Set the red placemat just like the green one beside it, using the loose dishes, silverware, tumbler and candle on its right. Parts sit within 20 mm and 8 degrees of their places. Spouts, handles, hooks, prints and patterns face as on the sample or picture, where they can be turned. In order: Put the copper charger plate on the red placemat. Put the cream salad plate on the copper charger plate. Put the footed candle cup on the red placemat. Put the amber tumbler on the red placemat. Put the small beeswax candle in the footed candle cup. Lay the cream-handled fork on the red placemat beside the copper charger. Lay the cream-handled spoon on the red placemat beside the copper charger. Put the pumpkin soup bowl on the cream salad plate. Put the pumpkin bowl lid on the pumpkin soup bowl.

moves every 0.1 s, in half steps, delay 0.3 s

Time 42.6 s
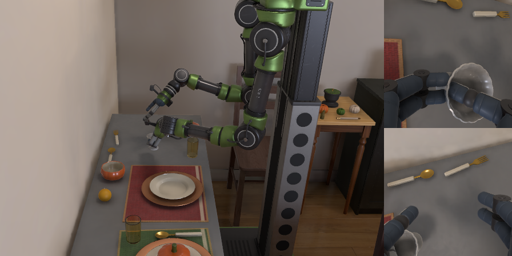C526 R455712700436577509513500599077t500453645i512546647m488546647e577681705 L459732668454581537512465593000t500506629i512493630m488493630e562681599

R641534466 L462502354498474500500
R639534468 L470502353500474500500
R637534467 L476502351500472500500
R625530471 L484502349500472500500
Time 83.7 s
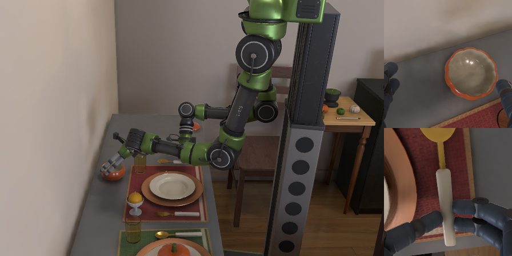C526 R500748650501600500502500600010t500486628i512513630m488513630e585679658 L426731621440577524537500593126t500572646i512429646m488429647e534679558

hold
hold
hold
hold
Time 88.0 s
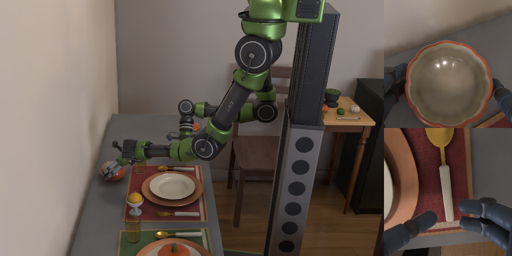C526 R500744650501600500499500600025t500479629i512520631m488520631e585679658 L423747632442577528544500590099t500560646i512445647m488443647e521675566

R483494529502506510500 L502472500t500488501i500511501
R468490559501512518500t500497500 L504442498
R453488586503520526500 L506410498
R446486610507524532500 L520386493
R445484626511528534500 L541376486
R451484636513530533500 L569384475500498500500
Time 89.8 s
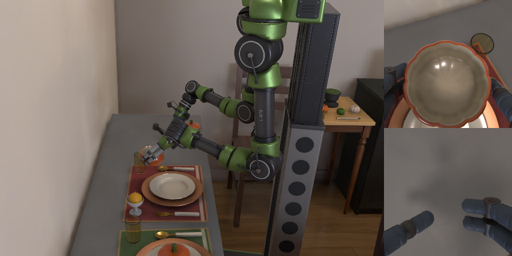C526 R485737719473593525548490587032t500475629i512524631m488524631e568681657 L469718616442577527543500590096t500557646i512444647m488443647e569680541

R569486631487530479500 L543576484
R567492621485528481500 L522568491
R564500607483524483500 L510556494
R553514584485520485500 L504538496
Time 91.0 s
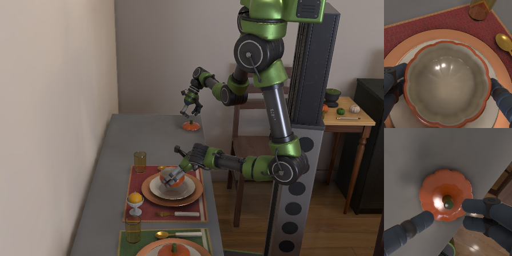C526 R506740763502599514573489568032t500475629i512524631m488524631e553676688 L488738609442577527541500591096t500557646i512444647m488443647e583674530

R502530498 L502520498
R502542498 L502528498
R502544500 L502528498
R502538498 L500522498
R502530498500500500500 L500518498
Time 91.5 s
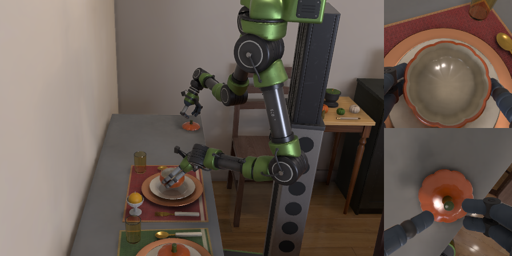C526 R506742763502599514573489568032t500475629i512524631m488524631e553676689 L488739609442577527541500591096t500557646i512444647m488443647e582674530

R502518498
hold
hold
hold
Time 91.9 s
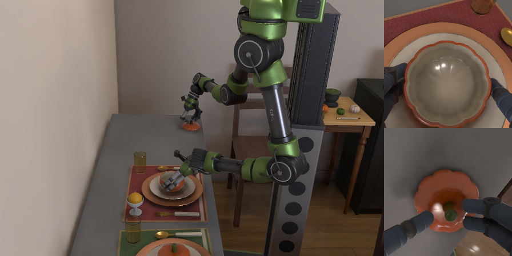C526 R506748763502599514573489568032t500475629i512524631m488524631e553676689 L488743609442577527541500591096t500557646i512444647m488443647e582675531

hold
hold
hold
R502498496
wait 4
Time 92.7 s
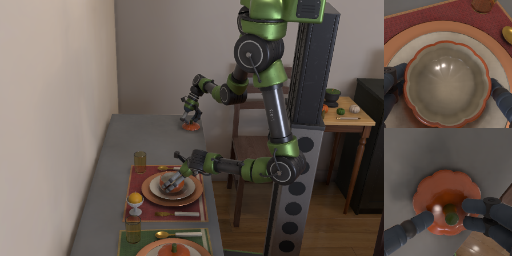C526 R506749763502599514573489568032t500475629i512524631m488524631e552676690 L488744609442577527541500591096t500557646i512444647m488443647e581675531

Rt500505500i500495500m500495500 Lt500494500i500506500m500504500
L502498500t500501500i500500501m500500501
Ri500495500m500495500 L502496500t500502500i500498500m500498500
Rt500505500i500495500m500495500 L502490498t500503500i500497500m500497500
Rt500505500i500495500m500495500 L502472498t500503500i500496500m500496500
Rt500505500i500495500m500495500 L500446494t500507500i500491500m500492500
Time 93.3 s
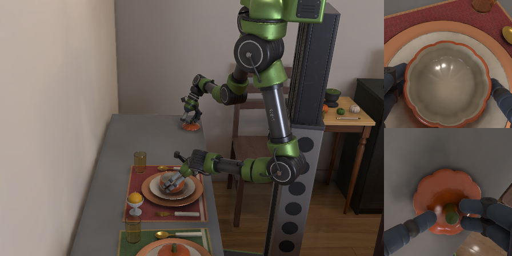C526 R506749763502599514573489568024t500479629i512520631m488520631e553676690 L488744609442577527541500591098t500558645i512443647m488442647e581675531

Rt500505500i500495500m500495500 L487418481500498500500t500510500i500489500m500491500
Rt500505500i500495500m500495500 L471398465500494500500
Rt500505501i500495500m500495500 L452394440500492500500
Rt500505500i500500499m500495499 L437400423500492500500
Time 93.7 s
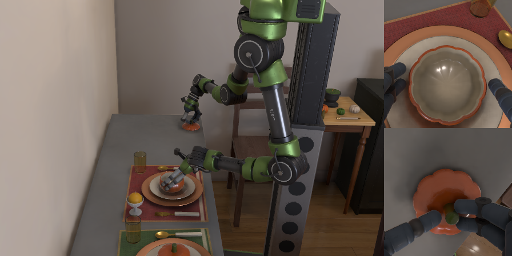C526 R506749763502599514573489568014t500484629i512515631m488515631e553676690 L488739609442577527541500591110t500564646i512437647m488436647e582674530

Rt500499500i500501499m500495500 L428408411500492502500
Rm500497500 L424414409500492502500m500500499
Rt500503498i500495498m500498499 L429422413500492502500
Rt500507497i500494498m500498498 L437432423498492500500
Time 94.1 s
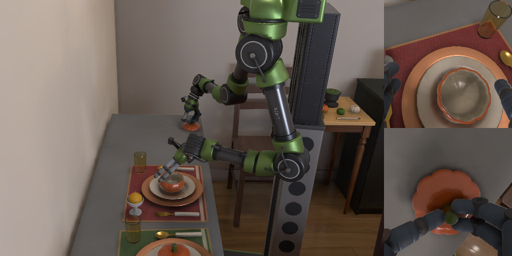C526 R506749763502599514573489568006t500489630i512513631m488510631e553676690 L481723600441577525538499592122t500570645i512430647m488431647e586674535

Rt500507497 L449446436498494500500m500499500
Rm500498498 L462458450498494500500
L475472467
Rm500497498
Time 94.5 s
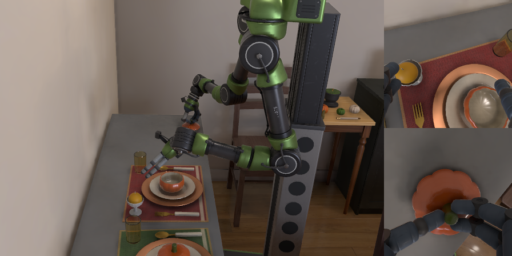C526 R506749763502599514573489568005t500489629i512512631m488509631e553676690 L470711587440577523535499594122t500570646i512430647m488431646e584676546

Ri500495498
hold
hold
R502478496t500505497 L501490482t500505500i500496500m500496500
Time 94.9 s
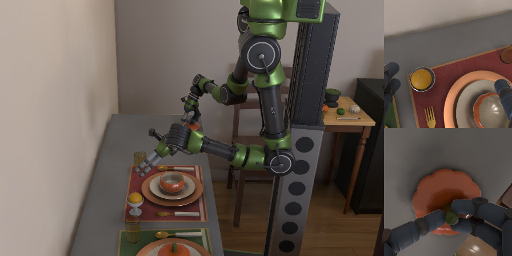C526 R506750763502599514573489568004t500490629i512512631m488509630e553676690 L466707582439577521533500595123t500570646i512430647m488430647e579678550

R500458490500496500500 L497478464500498500500
R498442462500488500500i500494497 L494462440500496500500
R493438428500482500500t500506497 L493452424500494500500i500499500m500499500
R488448389500476500500m500496498 L493450418500494500500
R483462365500472500500 L493452422500494500500
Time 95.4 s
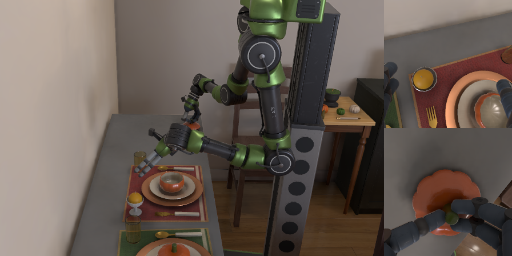C526 R506748762502599514572489568004t500490629i512512631m488509630e553676689 L465705580439577521532500595126t500574645i512427647m488427646e579678551

R482474353500470500500 L493460436
R482480349500470500500 L494468450500496500500
R482482349500470500500 L497480468
R484482347498470500500
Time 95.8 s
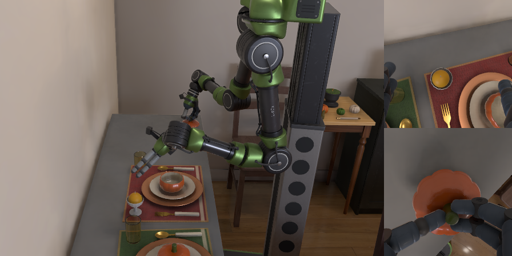C526 R504739749500599514564489576004t500490629i512512631m488509630e556679678 L464698568439577519530500596126t500576645i512426647m488426646e575679555

R484482347498470500500 L502496492
R484482347498470500500
R482482347498470500500
R482482349498470502500
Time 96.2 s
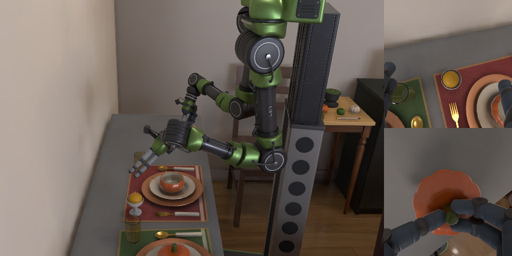C526 R501737725498599514551489585004t500490629i512512631m488509630e563681663 L463694562438577518528500596126t500576645i512426647m488426646e571680556

R482482349498470502500
R482484349498470502500i500493496
R484484347498468500500
R482484349498468500500
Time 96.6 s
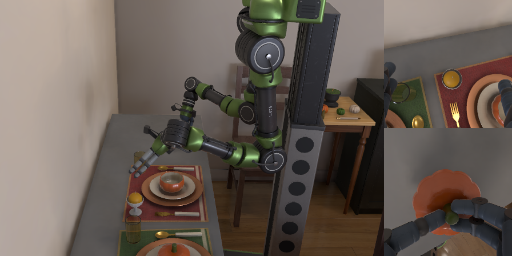C526 R499734701496599514536489593004t500490629i512512631m488509630e573681654 L463694562438577518528500596126t500576645i512426647m488426646e571680556

R482482349498468500500
R482482349498470502500
R482482347498470502500
R480484347498470502500
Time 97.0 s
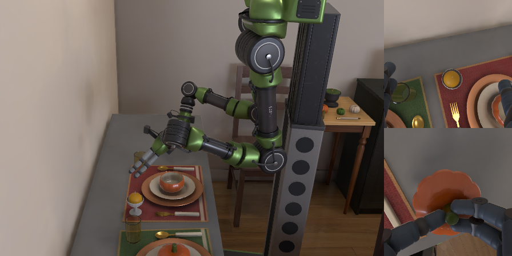C526 R496732677494599513520489597004t500490629i512512630m488509630e582680653 L463694562438577518528500596126t500576645i512426647m488426646e571680556

R480484347498470500500
R480484347498470500500
R480484349498470500500
R482484353498470500500
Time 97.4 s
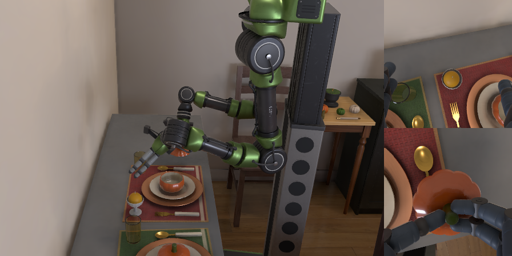C526 R493729654492599512504488599004t500490629i512512630m488509630e584680659 L463694562438577518528500596126t500576645i512426647m488426646e571680556

R483486363498472500500
R485490375498476500500
R486502395498480500500
R489514416498482500500
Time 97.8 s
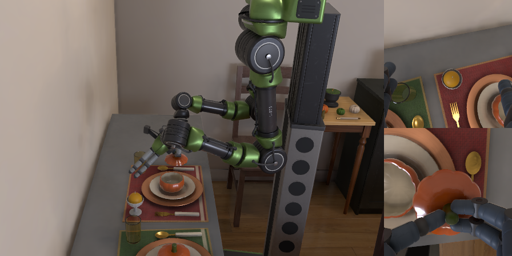C526 R490727630490599511487488598004t500490629i512512630m488509630e576681663 L463694562438577518528500596126t500576645i512426647m488426646e571680556

R492524444498486500500
R497528468498490500500
R499520486
R502512496
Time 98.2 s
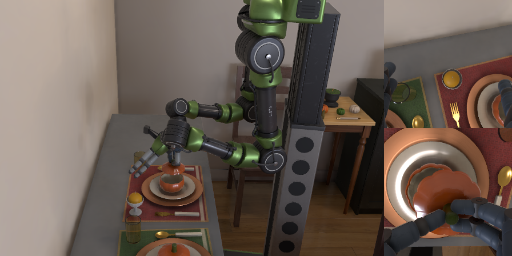C526 R488727612489599509475488596004t500490629i512512630m488509630e567682661 L463694561438577518528500596126t500576645i512426647m488426646e571680556

hold
hold
hold
hold
